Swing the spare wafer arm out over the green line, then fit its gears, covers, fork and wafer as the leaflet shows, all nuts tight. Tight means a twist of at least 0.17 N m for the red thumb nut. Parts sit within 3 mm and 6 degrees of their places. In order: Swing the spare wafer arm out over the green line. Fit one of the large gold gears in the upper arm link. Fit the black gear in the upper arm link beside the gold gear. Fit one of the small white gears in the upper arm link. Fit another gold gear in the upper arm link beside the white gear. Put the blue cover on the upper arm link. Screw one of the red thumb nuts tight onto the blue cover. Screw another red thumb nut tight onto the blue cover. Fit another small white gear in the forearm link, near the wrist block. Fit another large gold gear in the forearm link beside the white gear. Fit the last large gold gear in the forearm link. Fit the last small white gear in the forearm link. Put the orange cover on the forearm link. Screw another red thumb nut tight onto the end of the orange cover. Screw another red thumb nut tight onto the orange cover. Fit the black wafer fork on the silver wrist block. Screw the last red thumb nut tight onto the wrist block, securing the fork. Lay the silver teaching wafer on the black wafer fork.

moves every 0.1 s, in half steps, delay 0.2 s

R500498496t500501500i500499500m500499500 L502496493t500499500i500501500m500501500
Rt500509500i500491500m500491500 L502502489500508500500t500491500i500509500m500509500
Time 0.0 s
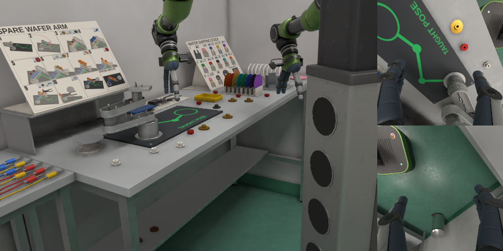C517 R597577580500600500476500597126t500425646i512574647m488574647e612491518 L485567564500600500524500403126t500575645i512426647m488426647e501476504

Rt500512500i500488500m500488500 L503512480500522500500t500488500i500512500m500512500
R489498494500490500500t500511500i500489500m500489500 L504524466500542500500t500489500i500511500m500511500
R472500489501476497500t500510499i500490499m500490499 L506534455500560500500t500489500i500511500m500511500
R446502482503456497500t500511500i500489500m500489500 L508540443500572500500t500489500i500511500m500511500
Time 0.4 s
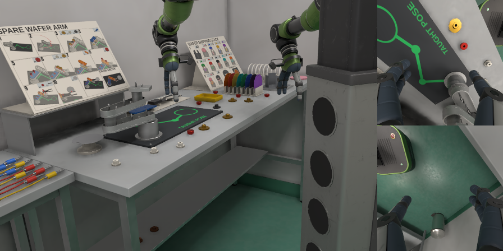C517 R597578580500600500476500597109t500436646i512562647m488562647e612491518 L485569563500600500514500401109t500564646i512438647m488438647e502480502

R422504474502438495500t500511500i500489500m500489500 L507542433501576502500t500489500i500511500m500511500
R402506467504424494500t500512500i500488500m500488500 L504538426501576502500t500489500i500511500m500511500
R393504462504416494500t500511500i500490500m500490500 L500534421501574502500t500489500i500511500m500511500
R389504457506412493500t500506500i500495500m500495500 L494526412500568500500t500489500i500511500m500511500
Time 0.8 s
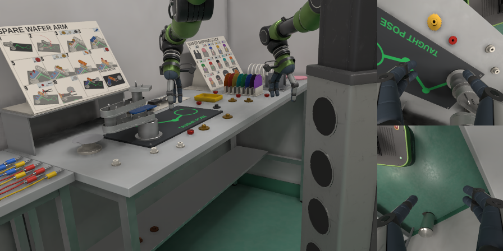C517 R586579577502600501449500586083t500450646i512549647m488549647e604491516 L487575554500600500475500403083t500551646i512450647m488450647e508495489

R390502452506412493500i500497500m500497500 L487518404500562500500t500489500i500511500m500511500
R389500446507412495500t500506500i500495500m500495500 L478510393498554501500t500489500i500512500m500512500
R392494441507414495500t500514498i500489499m500489499 L468500384499548503500t500488500i500512500m500512500
R391488434507418497500t500504500i500497500m500497500 L458492373499540503500t500495499i500504499m500504499
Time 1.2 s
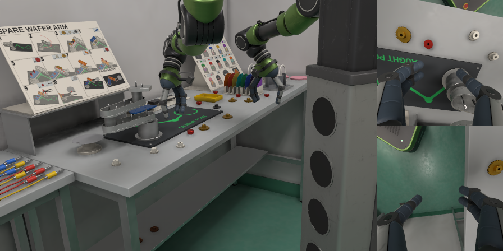C517 R568579571504600506415500552069t500456646i512543647m488543647e594494507 L485579540501600500442501418057t500537646i512464647m488464647e512508470

R391482428510420498500t500496500i500502500m500502500 L448484364501530502500t500487497i500510498m500510498
R393474421510424498500i500505500m500505500 L441476356500522500500t500496499i500503499m500503499
R394468414508428499500 L435470352t500490498i500508499m500508499
R394460408509434501500 L431464349498504501500t500503501i500499501m500499501
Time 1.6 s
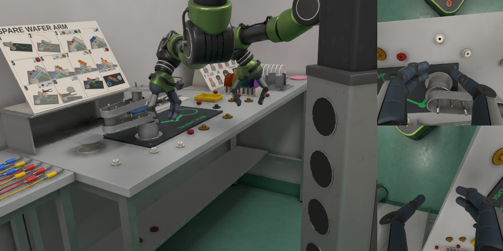C517 R551577560502599511401500510064t500459646i512540647m488540647e590500494 L477577519500600500428501431035t500526644i512473646m488473646e514516448

R397454404509438501500 L431460349499496503500
R398448400508440503500 L430456351499490503500
R399444399508442503500 L431454353499484503500
R401442397508444503500 L429452354498482501500
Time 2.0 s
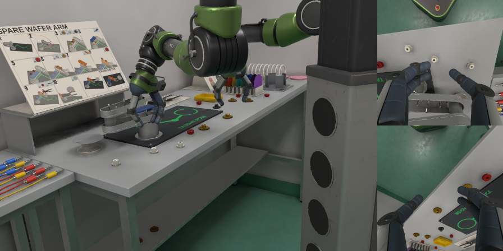C517 R534570546497599516403501475067t500457645i512542646m488542646e588505482 L466572495500600501428501431037t500528645i512473646m488473646e519518431

R401440397508446503500 L429450354498480501500
R403442398506448504500 L430450356498480501500
R410444404506452504500 L430450356499478503500
R421452417504458505500 L430450356499478503500
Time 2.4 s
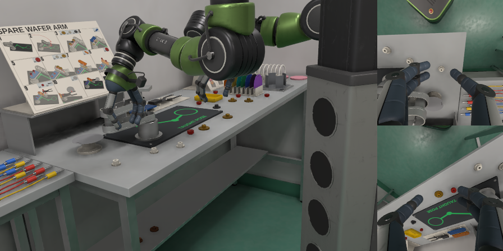C517 R517561530490598518415501447067t500457645i512542646m488542646e586506473 L454564472501600501435501424038t500528645i512473647m488473647e525518423

R438460432504466505500 L430450356499478503500
R455470449501474504500 L430450356498478501500
R467478463501480504500 L430450356498476501500
R481486477 L430450356498476501500
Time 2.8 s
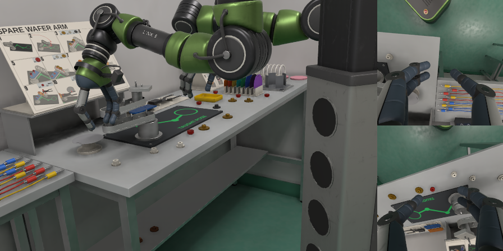C517 R506554518484597517428501431067t500457645i512542646m488542646e584506469 L443556450500600501444501417038t500528645i512473647m488473647e527518424

R491492486 L428448356498476501500
L430450362498478501500
L435454369496480501500
L445460388498482501500
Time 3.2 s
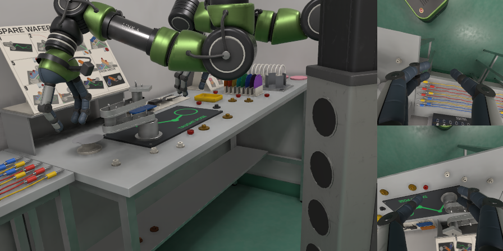C517 R503553515482597517431500427067t500457645i512542646m488542646e583506468 L432549427501600501455501411038t500528645i512473647m488473647e521518428

L455468410498484501500
L468476433
L477482451498492501500
L486486469
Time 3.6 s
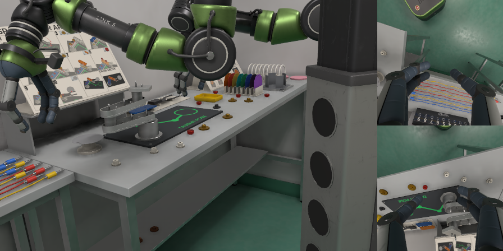C517 R503553515482597517432500427067t500457645i512542646m488542646e583506467 L424543412501600501463501407038t500528645i512473647m488473647e511518428

hold
L499496492
R502498499
hold
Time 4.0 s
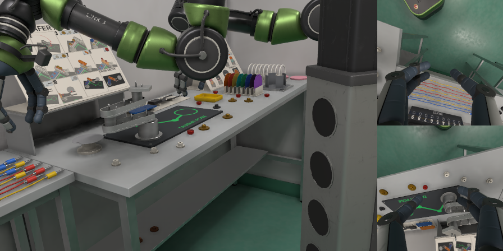C517 R503553515482597517431500427067t500457645i512542646m488542646e583506467 L422542408501600500465500407038t500528645i512473647m488473647e508517427

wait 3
R504498499 L504498499
R506496498
L504496499
hold
hold
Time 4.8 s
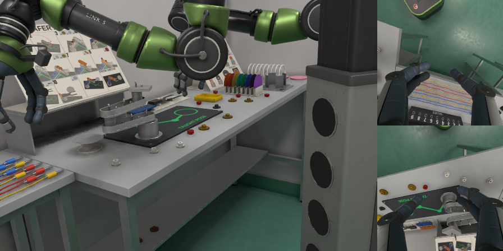C517 R503553515482597517431500427067t500457645i512542646m488542646e583506467 L422542408500600500465500406038t500528645i512473647m488473647e508517427

L503498497
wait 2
B502499501
B507495505
B513490510
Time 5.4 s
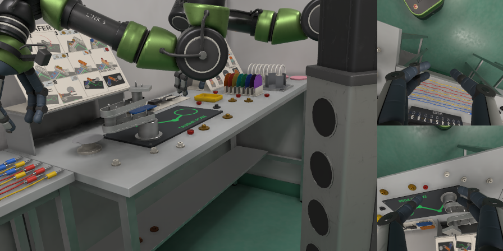C517 R503553515482597517431500427067t500457645i512542646m488542646e584506468 L422542408500600500465500406038t500528645i512473647m488473647e509517428

B520485516
B527480521
B534476525
B539472529
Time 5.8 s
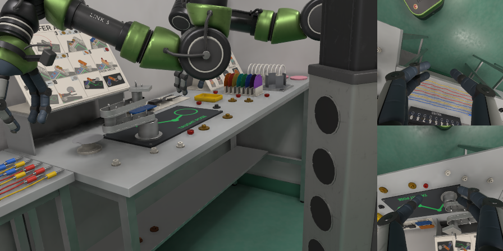C517 R503552519482597516434500425067t500457645i512542646m488542646e586506477 L425542409501600500468500405038t500528645i512473647m488473647e512518434

B544469533
B548466536
B552464539
B555462541
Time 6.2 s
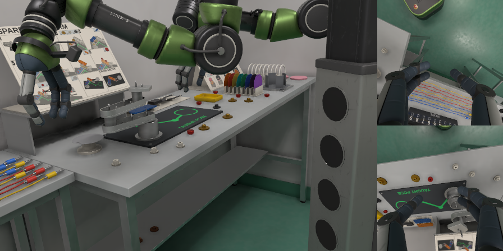C517 R502552532480597515441500419067t500457645i512542646m488542646e588506499 L435542416500600500477500403038t500528645i512473647m488473647e519517448

B558460543
B559459544
B559459544
R502500499 B558460544
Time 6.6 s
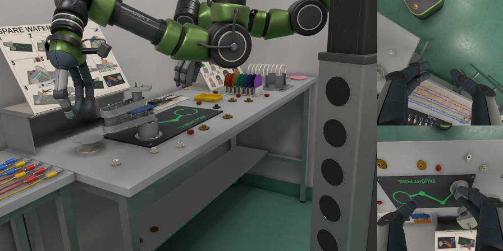C517 R499552549479597512452500412067t500457645i512542646m488542646e588506527 L447542425500600500489500401038t500528645i512473647m488473647e526517469

B557461543
L501500497 B555462541
B552464539
B548466536
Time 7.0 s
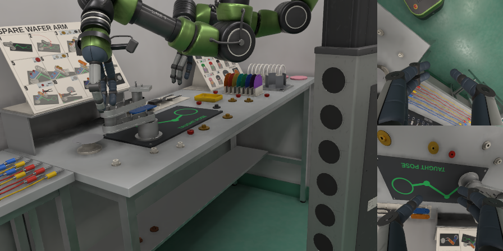C517 R493553567477597509463500407067t500457645i512542646m488542646e584506555 L457542437500600500502500400038t500528645i512473647m488473647e530517489

B544469533
B539473529
B533477525
B526481520
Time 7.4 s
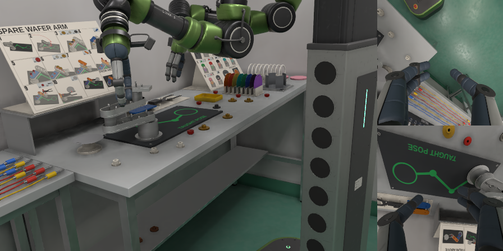C517 R487553580476597506473500404067t500457645i512542646m488542646e579506577 L465542447500600500512500401038t500528645i512473647m488473647e532517506

B520485515
B513490510
B507495505
hold
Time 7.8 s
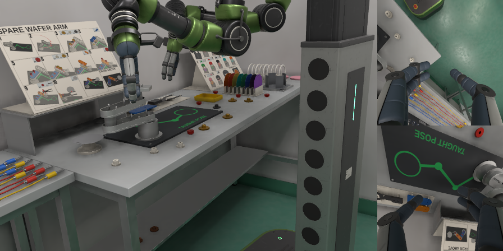C517 R483553587476597505479500402067t500457645i512542646m488542646e576506587 L468542453500600500518500402038t500528645i512473647m488473647e532517514

hold
hold
hold
hold
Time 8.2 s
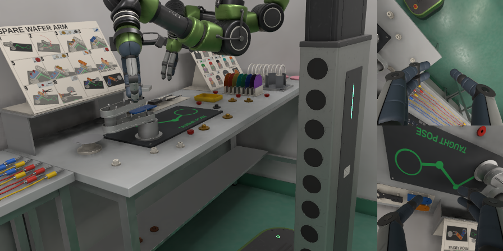C517 R482553587476597505479500402067t500457645i512542646m488542646e576506588 L468542453500600500518500402038t500528645i512473647m488473647e532517515

hold
hold
hold
hold
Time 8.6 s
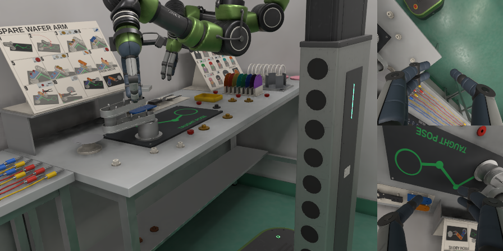C517 R482553587476597505479500402067t500457645i512542646m488542646e576506588 L468542453500600500518500402038t500528645i512473647m488473647e532517515

R495490476501498502500
R485482450501496504500
R470470417500492506500
R460462391501490508500
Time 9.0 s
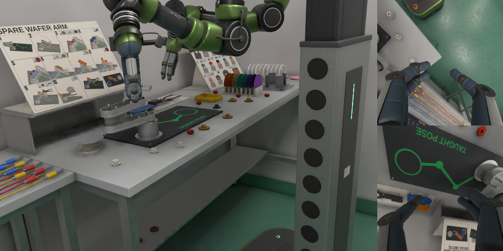C517 R482552586476597505480500402067t500457645i512542646m488542646e575506587 L468542453500600500518500402038t500528645i512473647m488473647e532517515

R453458372501488508500
R450458363501486508500
R447464368501488508500
R446474381501490508500
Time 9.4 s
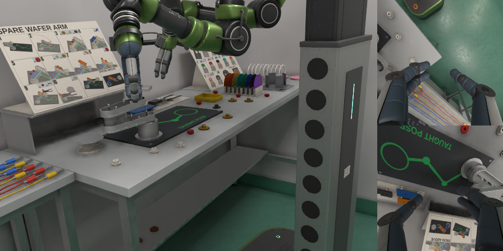C517 R475547569472596505485500401067t500457645i512542646m488542646e568499578 L468542453500600500518500402038t500528645i512473647m488473647e532517515

R449486406499494509500
R455494432
R464500456
R474500471499500503500
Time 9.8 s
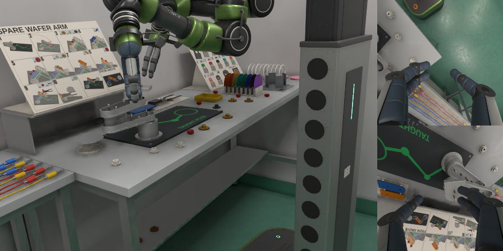C517 R466543551468595504490501401067t500457645i512542646m488542646e559489569 L468542453500600500518500402038t500528645i512473647m488473647e532517515

R485500482
R491500488
hold
R499500496501500502500
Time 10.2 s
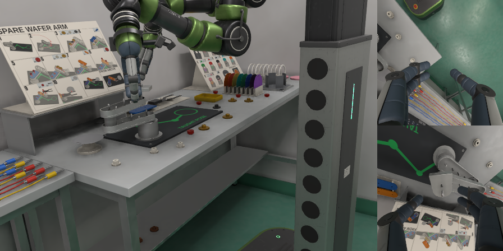C517 R461544546467594503490500401067t500457645i512542646m488542646e555483566 L468542453500600500518500402038t500528645i512473647m488473647e532517515

hold
hold
hold
hold
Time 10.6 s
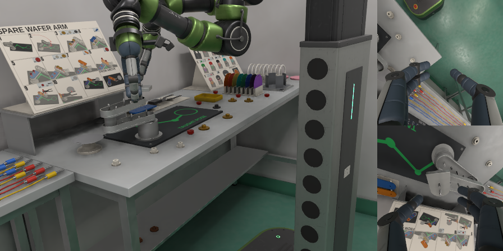C517 R461544545466594504490500401067t500457645i512542646m488542646e554482565 L468542453500600500518500402038t500528645i512473647m488473647e532517515

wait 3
R505518502
R504536505500498500500
R504552505
R503554503
R504548500
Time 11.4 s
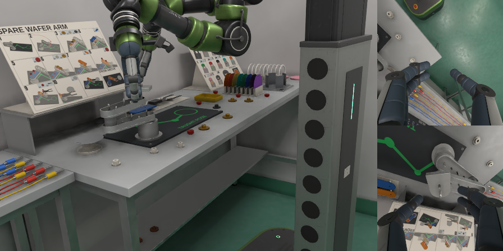C517 R461547545466594504490500400067t500457645i512542646m488542646e554482565 L468542453500600500518500402038t500528645i512473647m488473647e532517515

R504538500
R504522499
R504510500
hold
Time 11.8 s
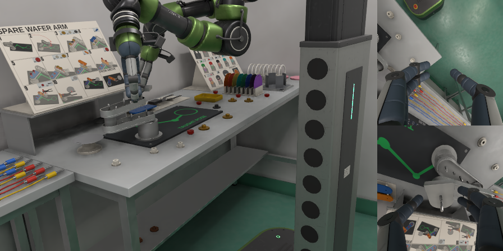C517 R460555546466594504491500400067t500457645i512542646m488542646e552479564 L468542453500600500518500402038t500528645i512473647m488473647e532517515

hold
R504498500
hold
hold
Rt500504500i500496500m500496500
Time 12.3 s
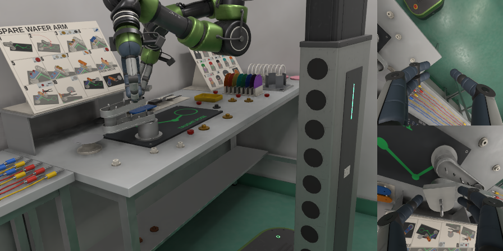C517 R461556545466594503491500400067t500457645i512542646m488542646e552478564 L468542453500600500518500402038t500528645i512473647m488473647e532517515

Rt500505500i500495500m500495500
Rt500505500i500495500m500495500
Rt500505500i500495500m500495500
Rt500505500i500495500m500495500
Rt500505500i500495500m500495500
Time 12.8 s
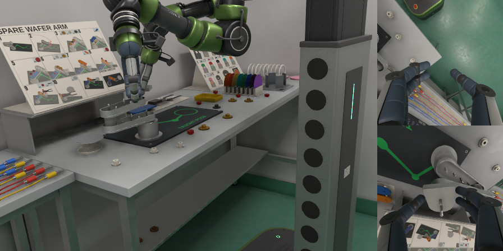C517 R461556545466594503491500400057t500463646i512537646m488537646e552478564 L468542453500600500518500402038t500528645i512473647m488473647e532517515

Rt500505500i500495500m500495500
Rt500505500i500495500m500495500
Rt500505499i500497500m500497500
Rt500514496i500490498m500490498
Rt500523493i500482496m500482496
Rt500525492i500480495m500480495
Rt500525492i500479495m500479495
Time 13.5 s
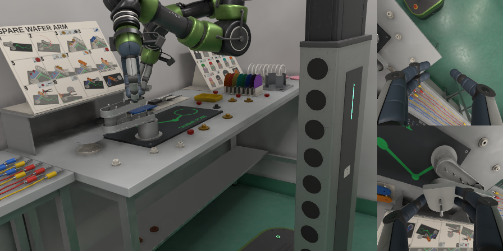C517 R460556546466594503491500400046t500469645i512532647m488532647e552478564 L468542453500600500518500402038t500528645i512473647m488473647e532518515

hold
R504496500500498500500
R499496509500494500500
R491496516500486500500
R477496528500474500500
R464496540500462500500
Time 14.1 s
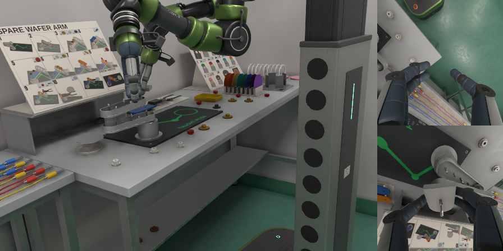C517 R460556546466594502494500400046t500469645i512532647m488532647e552480565 L468542453500600500518500402038t500528645i512473647m488473647e532518515

R455496545501450502500
R451496546501444502500
R456496547501440502500t500522493i500477494m500477494
R460496547503440501500
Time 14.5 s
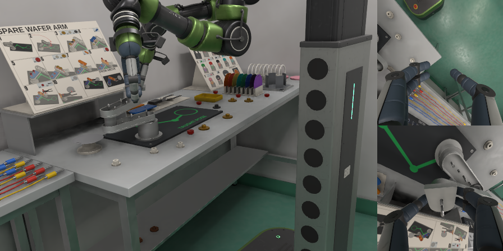C517 R453556550467594493517499401046t500471644i512534647m488534647e553483570 L468542453500600500518500402038t500528645i512473647m488473647e532518515

R466498551503438501500i500474493m500475493
R471496558503438501500
R478496571503440503500t500521493i500476494m500476494
R486496582503444503500
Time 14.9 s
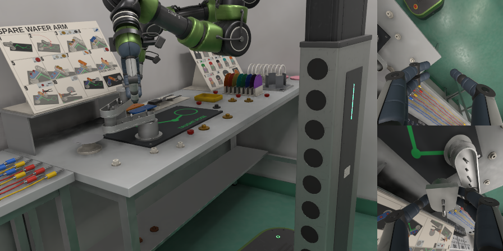C517 R447556554471594482548498412046t500473644i512536647m488536647e552486577 L468542452500600500518500402038t500528645i512473647m488473647e533518515

R505498592503458503500
R522498597
R541498591503500501500
R556498579503520501500
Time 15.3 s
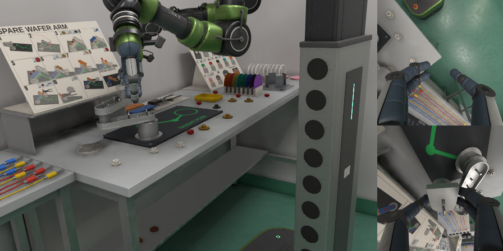C517 R446556565475594476567499426046t500473644i512536647m488536647e556491585 L468542453500600500518500402038t500528645i512473647m488473647e533518515

R564498567503536501500
R567498558502544499500
R571498550502548499500
R573498545504550499500
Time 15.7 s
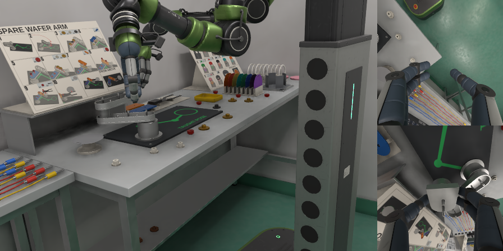C517 R453556576471593480555499416046t500473644i512536647m488536647e565500589 L468542453501600500518500402038t500528645i512473647m488473647e532518515

R578498543504548499500
R582498541504544499500
R587498537502542499500
R591498532502540499500
